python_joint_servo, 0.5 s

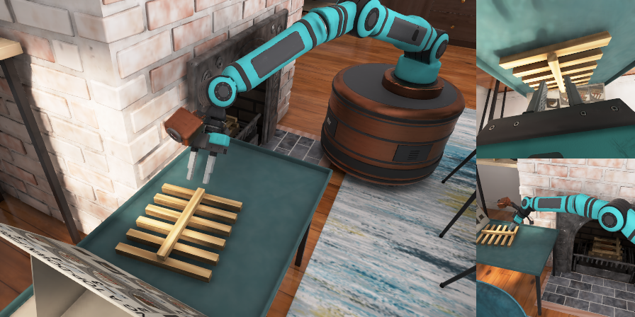R joints 102 67 41 30 43 -51, -119 -1202 536, 24 -57 -79, 92 39 0, 34. Base. Camera 375 -1649 1100, -50 62 -60, 76 65 3
arm.servo_j([1.777, 1.162, 0.718, 0.520, 0.758, -0.898])
arm.gripper.move(0.034)
base.move(0.000, 0.000, 0.000)

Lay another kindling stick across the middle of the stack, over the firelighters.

arm.servo_j([1.777, 1.163, 0.716, 0.519, 0.757, -0.898])
base.move(0.003, 0.001, -0.001)
